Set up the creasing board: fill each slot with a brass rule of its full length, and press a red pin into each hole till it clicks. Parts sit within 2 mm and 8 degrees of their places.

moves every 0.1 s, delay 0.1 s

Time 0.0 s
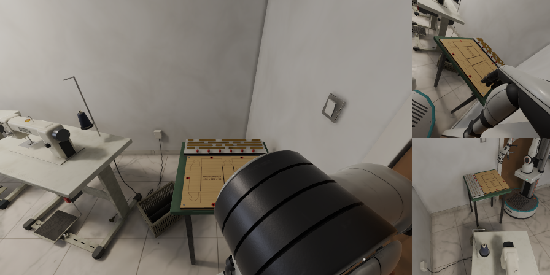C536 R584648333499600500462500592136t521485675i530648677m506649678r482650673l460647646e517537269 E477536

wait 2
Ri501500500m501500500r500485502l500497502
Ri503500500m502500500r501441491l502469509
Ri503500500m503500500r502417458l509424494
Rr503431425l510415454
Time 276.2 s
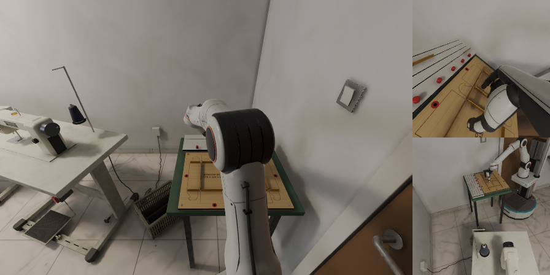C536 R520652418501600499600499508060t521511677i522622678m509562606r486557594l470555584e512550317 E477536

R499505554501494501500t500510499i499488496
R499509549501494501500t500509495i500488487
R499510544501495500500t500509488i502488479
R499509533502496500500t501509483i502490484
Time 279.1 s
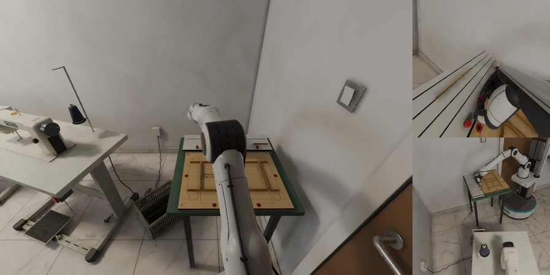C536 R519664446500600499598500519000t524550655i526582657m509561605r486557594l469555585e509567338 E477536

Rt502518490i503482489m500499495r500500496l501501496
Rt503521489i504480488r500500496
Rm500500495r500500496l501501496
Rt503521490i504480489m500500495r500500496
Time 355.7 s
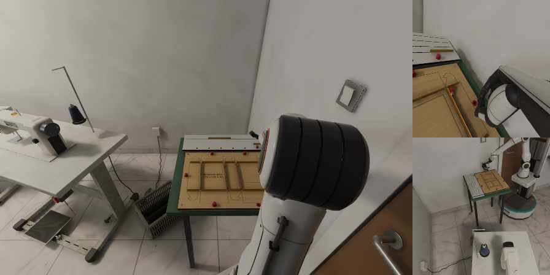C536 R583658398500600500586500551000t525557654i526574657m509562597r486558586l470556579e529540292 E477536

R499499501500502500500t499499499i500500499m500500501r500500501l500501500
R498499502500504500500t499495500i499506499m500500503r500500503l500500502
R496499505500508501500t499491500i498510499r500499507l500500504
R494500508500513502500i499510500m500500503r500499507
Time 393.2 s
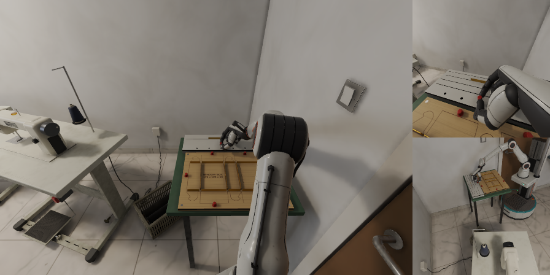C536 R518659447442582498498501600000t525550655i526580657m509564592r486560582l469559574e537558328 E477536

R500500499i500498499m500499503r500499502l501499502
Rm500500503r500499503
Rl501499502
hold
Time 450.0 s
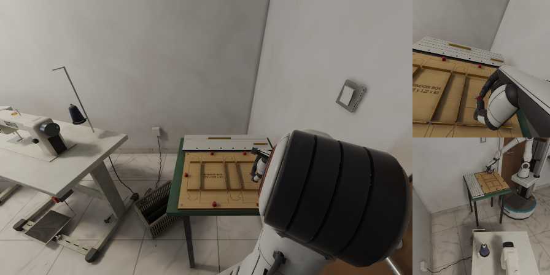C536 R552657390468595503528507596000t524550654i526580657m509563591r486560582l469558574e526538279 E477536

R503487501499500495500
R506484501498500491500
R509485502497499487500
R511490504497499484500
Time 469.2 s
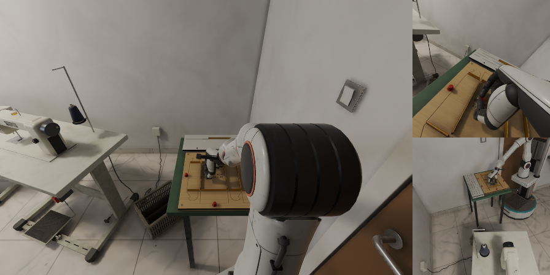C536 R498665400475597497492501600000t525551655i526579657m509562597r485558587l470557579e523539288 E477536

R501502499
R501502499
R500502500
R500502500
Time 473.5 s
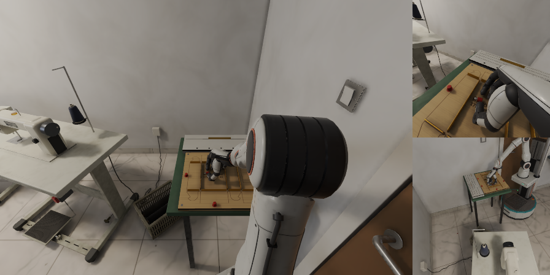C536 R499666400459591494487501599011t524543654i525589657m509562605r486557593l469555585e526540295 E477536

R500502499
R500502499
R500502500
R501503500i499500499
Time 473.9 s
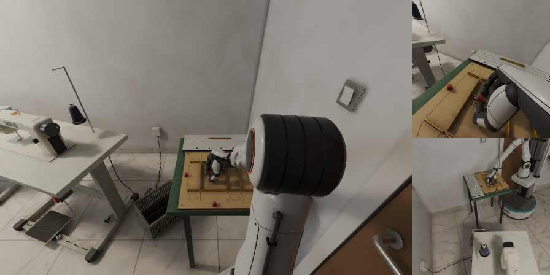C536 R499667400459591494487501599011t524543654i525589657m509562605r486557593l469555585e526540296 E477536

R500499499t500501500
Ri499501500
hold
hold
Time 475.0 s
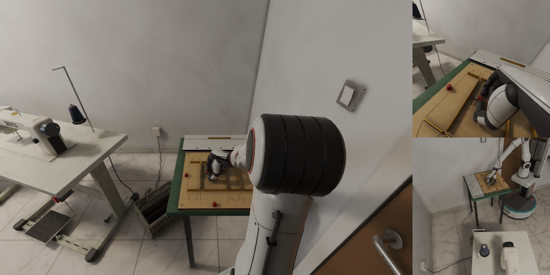C536 R499667400459591494487501599004t524548654i525586657m509562605r486557593l469555585e526540296 E477536

Rt500502500i501495500
Rt500503500i501495500
Rt500504500i500499500
Rt500500499i500498498
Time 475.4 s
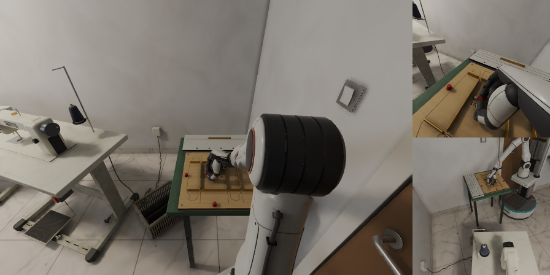C536 R499667400459591494487501599000t524550655i526581657m509562605r486557593l469555585e526540296 E477536

R500500499t501502498i501497497m500500496r500501496l501501497
Ri501496498r500500496l501501496
R500498499m500500495r500500496
R500495499t500503499m500500495r500500496l501501496
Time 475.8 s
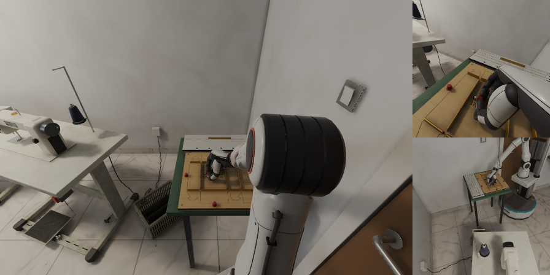C536 R499667400459591494487501599000t525551654i526580656m509562602r486557590l470556582e526540296 E477536

R500493500r500501496
R500491500m500500496r500501496l500501497
R500487499i500497499m500500496r500501497l500501497
R500484499
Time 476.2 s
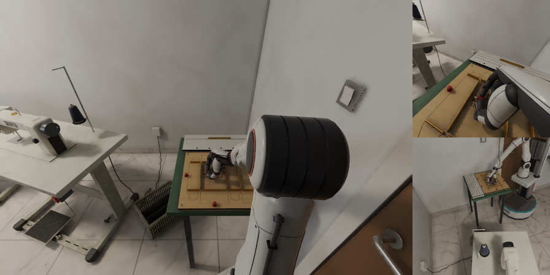C536 R499664400459591494487501599000t524551654i526580656m509562596r486558585l470557577e525539293 E477536

R500485500m500501497r500502498
R500488500
hold
hold
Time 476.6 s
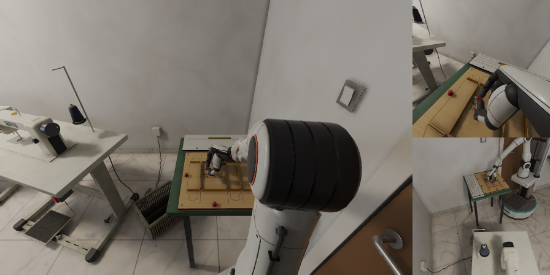C536 R499658400459591494487500599000t524551654i526580657m509563593r486559583l469558576e525539289 E477536

R500500499
hold
R501498499
R500495499
R500490500500500499500
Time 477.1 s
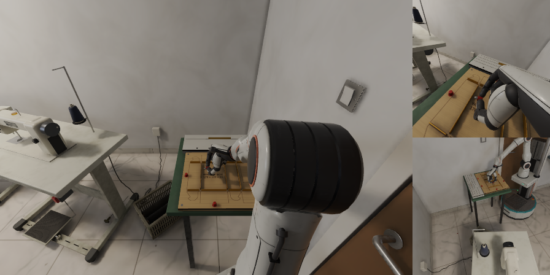C536 R500658400459591494487501599000t524551654i526580657m509563593r486559583l469558575e525539289 E477536

R502483503501500497500
R505480506501500495500
R508483510501501490500
R511489515501502486500
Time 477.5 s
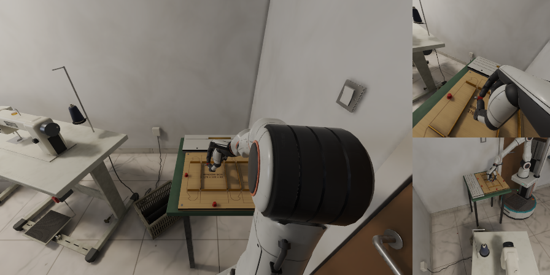C536 R501651402465593495487500599000t524551654i526580657m509563593r486559583l469558575e524538285 E477536

R513493519502502483500
R513497519502502482500
R512498519502501483500
R511499517503501485500
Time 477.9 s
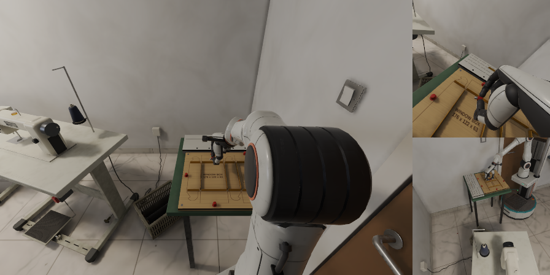C536 R508649410489599498490501600000t524551654i526580657m509563593r486560583l469558575e523538287 E477536

R511500516503502485500
R511499515502502485500
R511499516502501485500
R512500516502501484500
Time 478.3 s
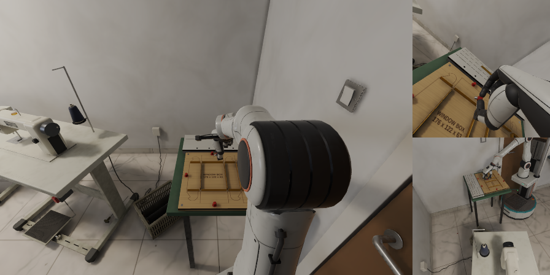C536 R514649418510599501493500600000t524551654i526580657m509563593r486560583l469558575e521539292 E477536

R512501516502502484500
R512501517503502483500
R514501519503502482500
R515501520503502481500
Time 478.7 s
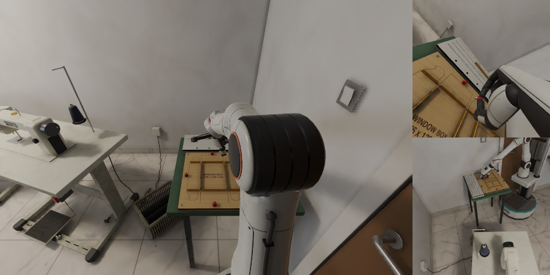C536 R521649426534594504495498600000t524551654i526580657m509563593r486560583l469558575e519541300 E477536

R516502521502502480500
R515502520502502480500
R515502520503502480500
R515502520503502481500
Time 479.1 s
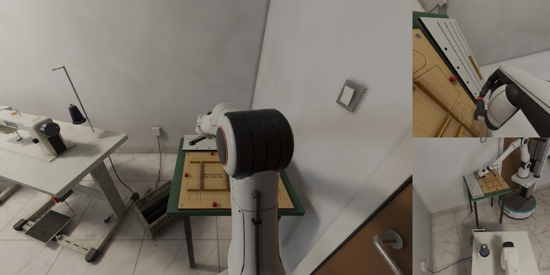C536 R529649435559581505497496600000t524551654i526580657m509563593r486560583l469558575e515546311 E477536

R515503520503501481500
R515503518502501481500
R514503516502502483500
R511505512502501487500
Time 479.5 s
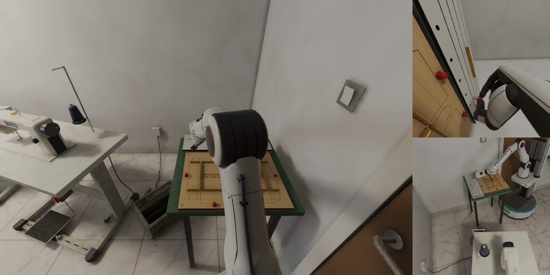C536 R536649445578562506498493600000t524551654i526580657m509563593r486560583l469558575e511553323 E477536

R507509507501500491500
R504512503500500495500
R502513500
R501511499
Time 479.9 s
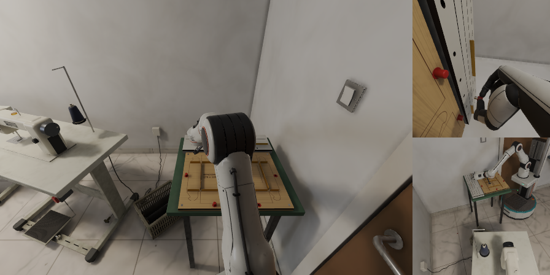C536 R539653448584553506498492600000t524551654i526580657m509563593r486560583l469558575e509558328 E477536

R501508499
R501504499
hold
hold
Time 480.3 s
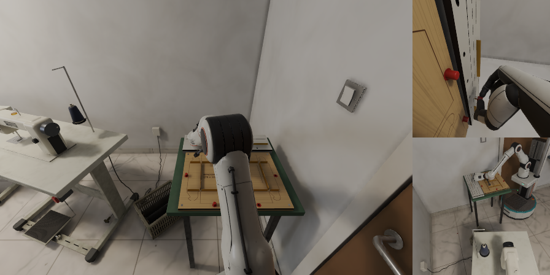C536 R539656448585553506498492600000t524551654i526580657m509563593r486560583l469558575e509559329 E477536

R500499499
R500501499
R500504499501501500500
R501505499
R501505499
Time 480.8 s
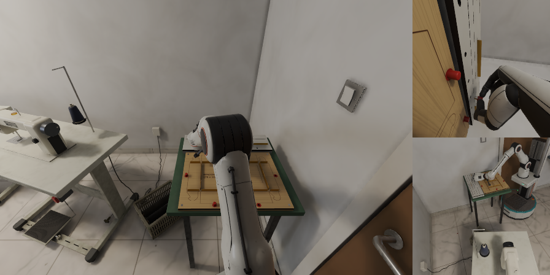C536 R539657448585553506499491600000t524551654i526580657m509563593r486560583l469558575e509559330 E477536

R500504499
R500504499
R500503499
R500502499
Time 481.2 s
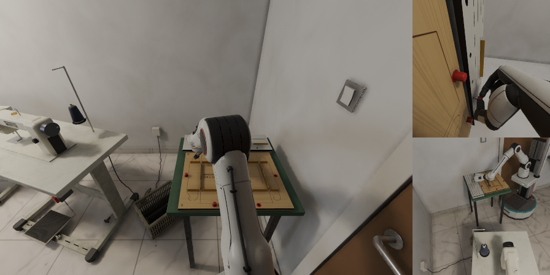C536 R539659448585553506499491600000t524551654i526580657m509563593r486560583l469558575e508560331 E477536

R499501499
R499502499
R500502499
R500502499
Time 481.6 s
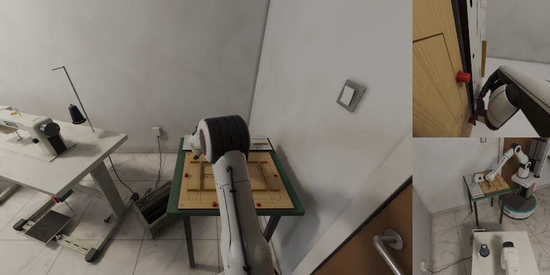C536 R539661448585553506499491600000t524551654i526580657m509563593r486560583l469558575e508561331 E477536

R499501499
hold
hold
Rt501503499
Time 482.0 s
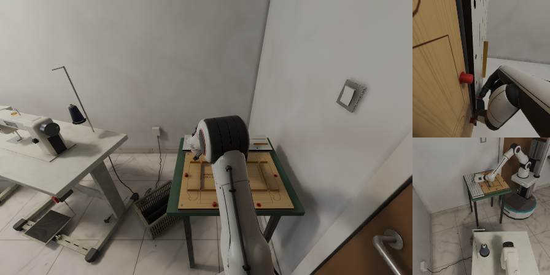C536 R538661447585553506499491600000t524551654i526580657m509563593r486560583l469558575e508561331 E477536

Rt500502500i500498500
Rt500499500i500501500
hold
Rt500498499i500502499
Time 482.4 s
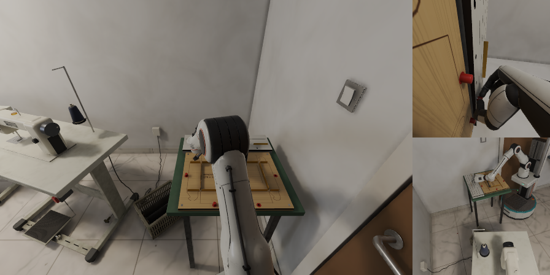C536 R538661447585553506499491600001t524550655i526581657m509563593r486560583l469558575e508561331 E477536

Rt500498500i500502500
Rt500496500i499503500
Rt500498500i499504500m500499505r500499503l500499502
Rt500499500m500499508l499500504
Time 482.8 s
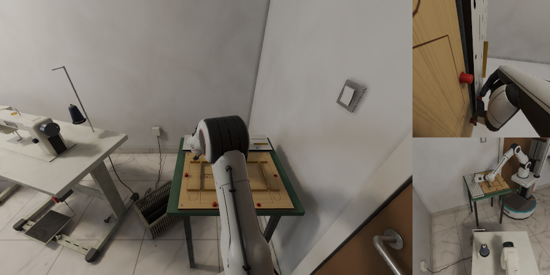C536 R538661447585553506499491600005t524547654i525584657m509563593r486559583l469558576e508561331 E477536

Rm500499509l500500505
Rm500500507r500500503
R500498499m500500503l501500502
R498495499m500501503r500500503l500500502
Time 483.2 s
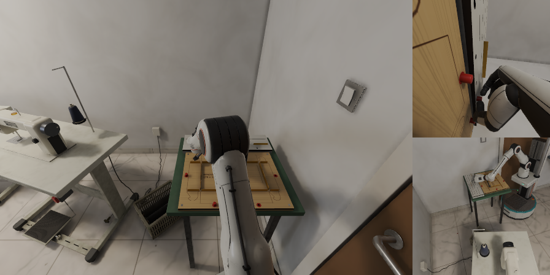C536 R538661447585553506499491600006t524546654i525587657m509561603r486558587l469558581e508561331 E477536

R496490499r499500503l500499502
R495485499
R496486499500500501500r500500503l501499501
R499492499500501503500l501499501
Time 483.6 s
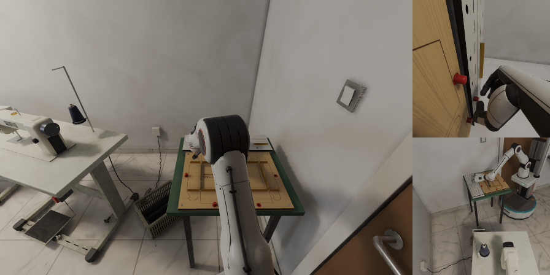C536 R537658447585553506499491600006t524546654i525587657m509562605r486558590l469557583e508560330 E477536

R502496500500501508500r500499502l501499501
R503496500500501512500r500499502l501499501
R503494499500502516500
R503495499500502518500
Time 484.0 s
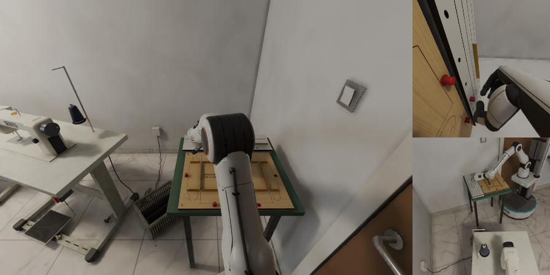C536 R537656447579562505501491600006t524546654i525587657m509562605r486557593l470556584e510557327 E477536

R503496499500502518500
R503497499500502519500
R504496499500502519500
R505495499501502519500
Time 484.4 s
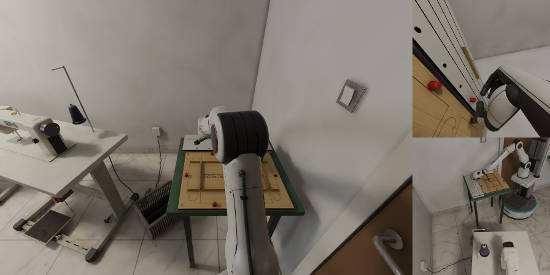C536 R537656447556583502507493599006t524546654i525587657m509562605r486557594l470555585e516552322 E477536

R504497499501502519500
R504497499500502519500
R505498499500502519500
R505498499500502519500
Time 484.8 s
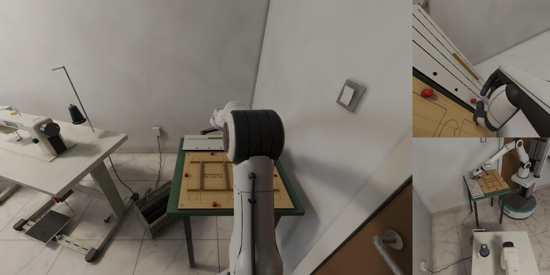C536 R537655447534594500512496599006t524546654i525587657m509562605r486557594l470555585e521550319 E477536

R504500498500502518500
R504503499501502517500
R503506499501501514500
R502506498500501509500
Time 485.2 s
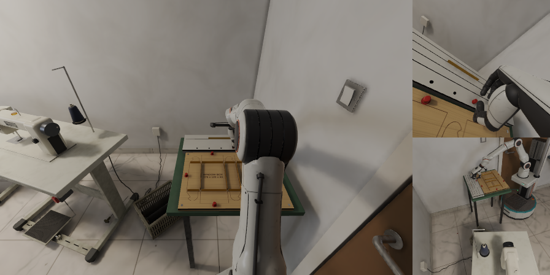C536 R537656447509600500515499599006t524546654i525587657m509562605r486557594l470555585e526550319 E477536

R501503498500501505500
hold
hold
hold
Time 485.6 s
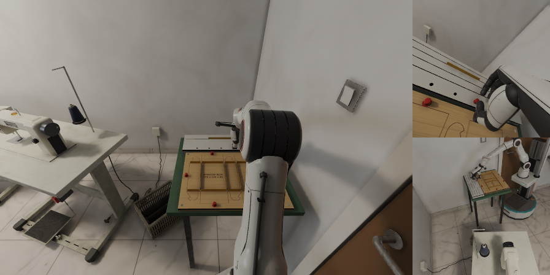C536 R537658447499600500516500599006t524546654i525587657m509562605r486557594l470555585e528551319 E477536

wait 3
R500499498
hold
hold
R500500499
R499505500
